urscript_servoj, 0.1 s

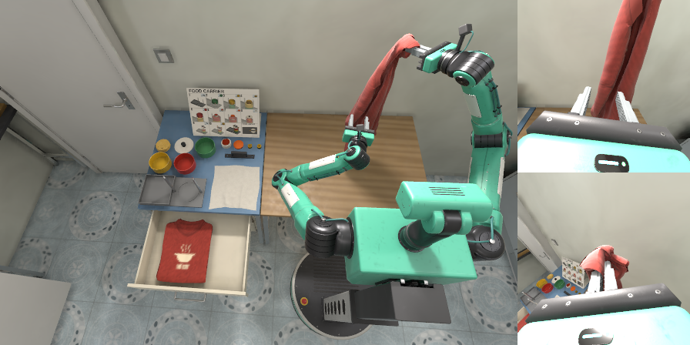R joints 97 19 -39 96 56 -82 31, 644 -23 968, 79 54 -29, 57 -82 0, 4. L joints 51 19 -43 137 -1 -95 43, 567 79 686, 97 -17 -15, -17 -98 -1, 48. Torso joints 745. Base. Camera -167 405 1625, 45 7 -89, 6 -100 -5
servoj([1.6894, 0.3239, -0.6894, 1.6699, 0.9825, -1.4398, 0.5369]) # right
rq_move(245) # right
servoj([0.8915, 0.3393, -0.7447, 2.3879, -0.0129, -1.6572, 0.7509]) # left
rq_move(144) # left
set_torso([0.745])
set_base([0.000, 0.000, 0.0000])

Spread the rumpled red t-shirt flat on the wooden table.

servoj([1.6891, 0.3232, -0.6888, 1.6707, 0.9823, -1.4375, 0.5364]) # right
rq_move(255) # right
servoj([0.9217, 0.2807, -0.7951, 2.3522, -0.1121, -1.7381, 0.7678]) # left
set_base([0.000, 0.000, 0.0002])
